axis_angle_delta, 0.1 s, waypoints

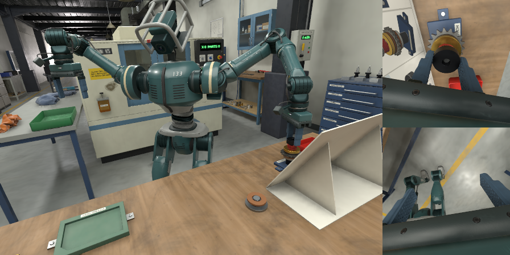R 382 -291 323, 0 0 -100, 0 -100 0, 110. L 218 554 118, -2 2 -100, -93 -37 1, 42. Base. Camera 992 395 456, -89 -29 -36, -29 96 -6

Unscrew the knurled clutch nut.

right position: 0.0 -0.1 0.0; rotation: 0.70 0.71 -0.05 0.1
left position: 0.3 -0.2 0.1; rotation: 0.01 -0.03 1.00 27.3; gripper: 3.0
base: 0.0 0.0 0.0
